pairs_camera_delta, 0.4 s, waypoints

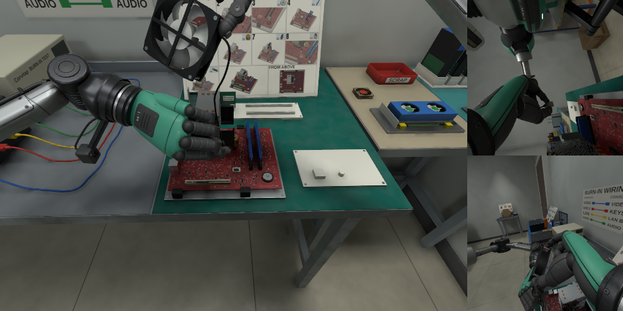R -44 -174 265, -57 82 7, -80 -58 14, 52, tips 15 0 125, 15 88 126, 6 45 62, -10 43 56, -22 42 51. L -21 -14 372, 79 13 60, -48 -48 74, 0, tips 15 -35 124, 16 -56 125, 6 -44 66, -10 -40 58, -21 -40 53. Base. Camera 400, 1 -69 -72

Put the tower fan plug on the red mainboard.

R: position x=+20 y=-1 z=+42 rotation rx=-0.2 ry=+25.6 rz=+7.1 grip=-15 thumb thumb_x=+2 thumb_y=+37 thumb_z=-3 index index_x=+3 index_y=-35 index_z=-6 middle middle_x=+0 middle_y=-1 middle_z=+1 ring ring_x=+0 ring_y=-1 ring_z=+1 little little_x=+0 little_y=+0 little_z=+0 | L: position x=+10 y=+10 z=+25 rotation rx=+3.3 ry=-18.0 rz=-13.6 grip=-1 thumb thumb_x=+1 thumb_y=-9 thumb_z=-2 index index_x=+1 index_y=+9 index_z=-3 middle middle_x=+0 middle_y=-1 middle_z=-3 ring ring_x=+0 ring_y=-1 ring_z=-1 little little_x=+0 little_y=-1 little_z=-2 | base forward=+0 left=-1 turn_left=+0.0
